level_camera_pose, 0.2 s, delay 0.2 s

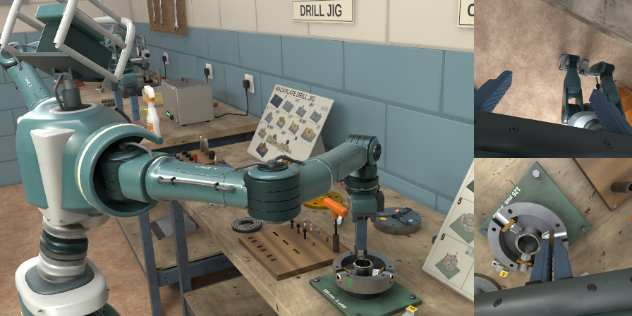R 228 527 984, 0 100 0, 12 0 99, 5. L -351 316 1492, 0 100 0, 56 0 -83, 110. Base. Camera 628, -2 31 95, 100 7 0
R557632496500600500512500599005 L412579623500600500556500417110 B500500500

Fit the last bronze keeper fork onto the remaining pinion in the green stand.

R557632496500600499512501599000
